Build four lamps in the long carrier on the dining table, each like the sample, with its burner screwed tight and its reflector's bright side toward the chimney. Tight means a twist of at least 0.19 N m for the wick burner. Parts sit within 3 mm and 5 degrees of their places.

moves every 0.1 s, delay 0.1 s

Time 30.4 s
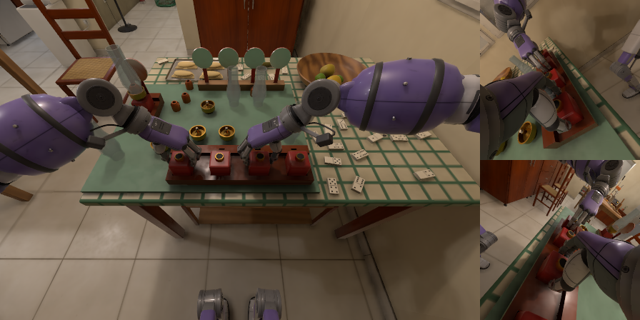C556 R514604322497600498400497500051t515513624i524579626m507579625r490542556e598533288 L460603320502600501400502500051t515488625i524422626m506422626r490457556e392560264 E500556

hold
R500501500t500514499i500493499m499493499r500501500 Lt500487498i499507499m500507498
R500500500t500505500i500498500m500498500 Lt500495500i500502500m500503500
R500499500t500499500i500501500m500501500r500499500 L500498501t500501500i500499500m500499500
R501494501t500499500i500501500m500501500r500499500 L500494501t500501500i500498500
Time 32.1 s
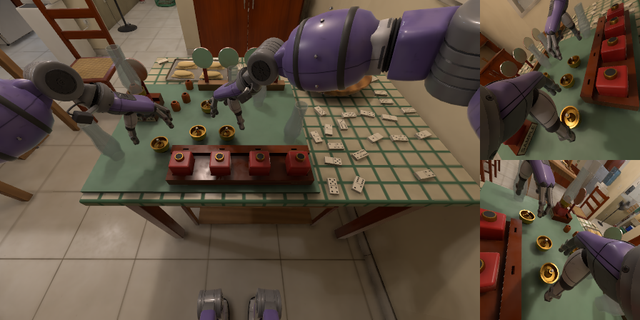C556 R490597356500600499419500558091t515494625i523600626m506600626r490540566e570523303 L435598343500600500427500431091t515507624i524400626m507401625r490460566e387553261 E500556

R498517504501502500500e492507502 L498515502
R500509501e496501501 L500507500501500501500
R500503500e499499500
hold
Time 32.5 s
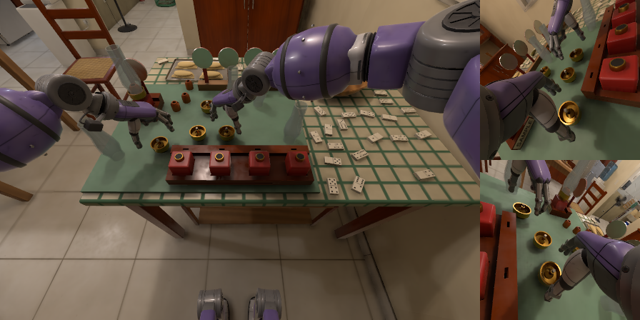C556 R489603358500600499421500561091t515494625i523600626m506600626r490540566e565527304 L434603344500600500430500429091t515507624i524400626m507401625r490460566e387555260 E500556

hold
R500511500t500502500i500499500m500498500 L500512500t500495500i500502499m500503500
R500521500t500508500i500493500m500492500 L500522500t500489500i500507499m500509500
R500524499t500511500i500490500m500489500 L500523500t500486500i500511499m500512500
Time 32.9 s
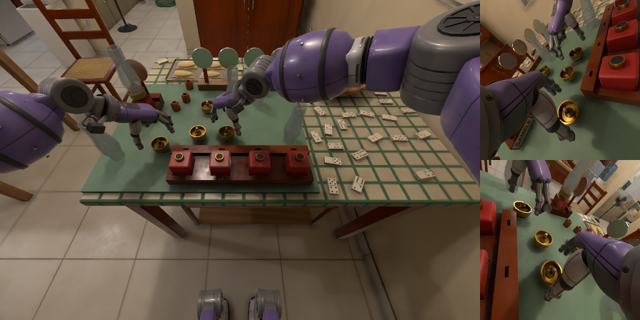C556 R489606358500600500421500561089t515495625i523599626m506599626r490540566e564528304 L434607344500600500430500429087t515504624i524402625m507402625r490460566e388555260 E500556

R500517500t500510500i500491500m500488500 L500515500t500486500i500513500m500512500
R500508500t500510500i500492500m500488500 L501508500t500486500i500514500m500512500
R500502500t499510500i500491500m500488500 Lt500486500i500514500m500512500
Rt500510500i500492500m500488500 L500500500t500488500i500512500m500512500
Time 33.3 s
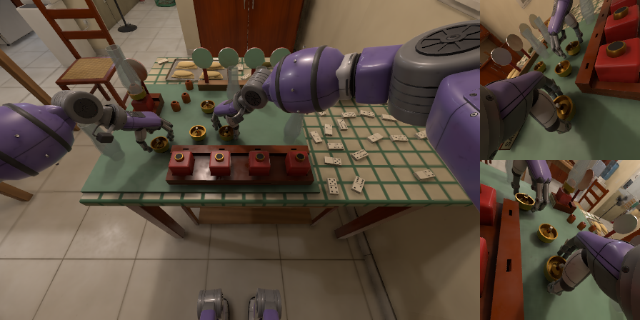C556 R489612357500600500421500561062t515508625i523587626m506584626r490540566e563532304 L434612344500600500430500429053t515487624i524419625m507418625r490460566e389558260 E500556

Rt500509499i500492499m500489499 Lt501497500i500502500m500501500
Rt500496499i500490499m500494499 Lt502484497i499507499m500505498r500500498
R500499500t500503499i500498499m500497499 Lt503470493i498513498m499510496r500500497
R500494500t501519497i500495499m500492497r500501498 L500497500t503468491i498516497m499513496
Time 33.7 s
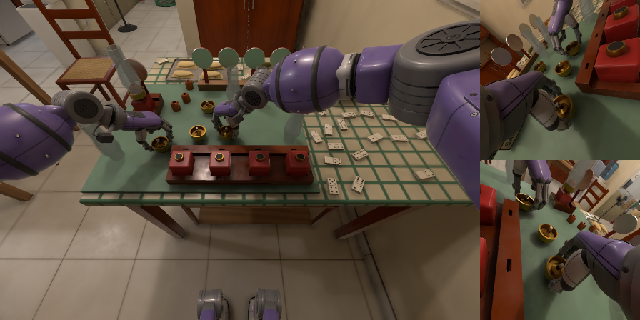C556 R489612357500600500421500561050t515511624i523576625m506574625r490540566e563532304 L434612344500600500430500429047t515483624i524421625m507422625r490460565e389558260 E500556

R501488499500498500500t502534493i499492498m499488496r500500497 L500493500t503466490i498520496m499517495r500500497
R503481495500490500500t502535492i499487498m499485495 L501487499500498500500i499521496m500517496r500500497
R506477491500482500500t502535491i499483497m499480494r500500497 L502483498500496500500
R510476486500472500500r500500497 L505477496500493500500m500516496r500500497
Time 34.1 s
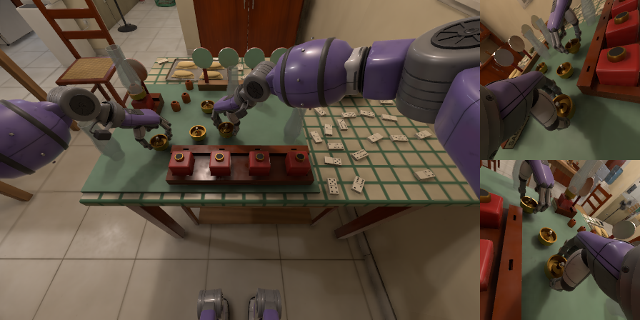C556 R490607356500600500415500553046t515516624i524578625m506575625r490540563e565531304 L435609343500600500431500428045t514482624i524421625m506423625r490459561e388557260 E500556

R512478482500465500500t503534491 L507475494500489500500
R514479479499458501500i498484497r500500497e510512496 L511473490500482500500
R515480478499455501500e501508499 L514475486500477500500t504466490r500499498
R516482478500454501500e494504502 L516477484500473499500
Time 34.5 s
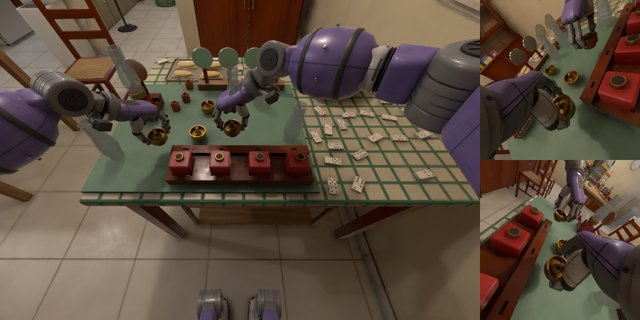C556 R495597349500600500400500505045t515515624i524576625m506574625r490540560e572535302 L438598340499600500446500416045t514483624i525422625m506423625r490459559e386554258 E500556

R515484477500453500500m500482494r500501498e487501504 L518479483500471499500
R515486477500453500500e484498505 L519482483499469499500i497520496r500499499
R516486476499453499500e482495505 L520483483500468500500
R516487477499454499500r500501498e483493504 L519485483500468500500
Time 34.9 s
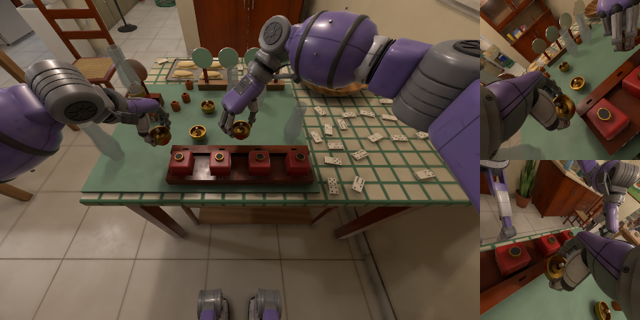C556 R501591339498600500419499442045t515515624i524576625m506574625r490541557e569535303 L445590333500600500486500401045t514483624i524422625m506423625r490458557e386553258 E500556

R516488477500453499500e483492504 L520486482500468500500e522512529
R516489477500452499500e487492502 L520489482499468500500
R516489477500454499500e489491502 L518490483499470500500e530508534
R515492478500455499500e492488502 L518495484499474500500e524491533
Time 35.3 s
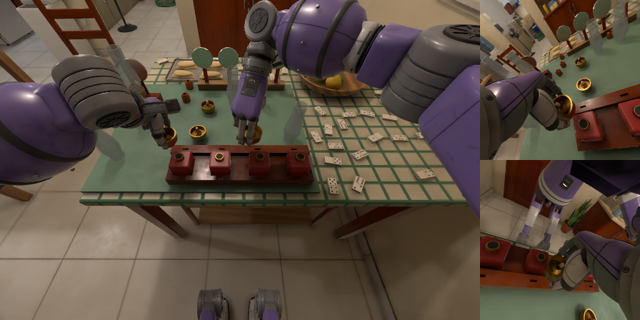C556 R507586331498600500465500406045t515515624i524576625m506574625r490542556e563532304 L452585327500600501526501403045t514483624i524422625m506423625r490458556e394558269 E500556

R513494480500459499500e494478501 L515499487499478500500e513466532
R511500483500466499500e495478501 L509506491499484500500e507468522
R509506487500475499500e497489500 L504511495499491500500e504486510
R505511493500486499500e498500500 L502512497499496500500e502497503
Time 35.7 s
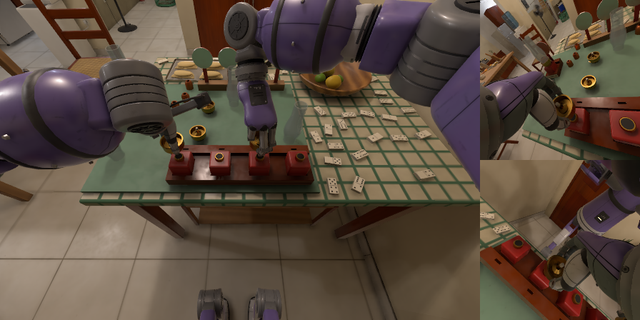C556 R513584322499600500526500404045t515515624i524576625m506574625r490542556e561525305 L458585321500600501556501417045t514483624i524422625m506423625r490458556e401550281 E500556

R501512498 L501509499e499498501
R500508500 Le500498501
hold
L500500500
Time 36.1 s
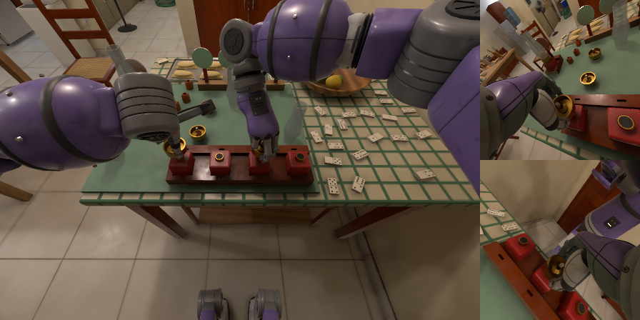C556 R514588321500600499534500406045t515515624i524576625m506574625r490542556e561526305 L459588321500600500558500419045t514483624i524422625m506423625r490458556e401549281 E500556

hold
R500500500 L500501500
R499503500501500499500 L499504499501500499500
R499507499502501498500 L499508497503500498500e494498495
R499508498 L499509497502500498500e494495496
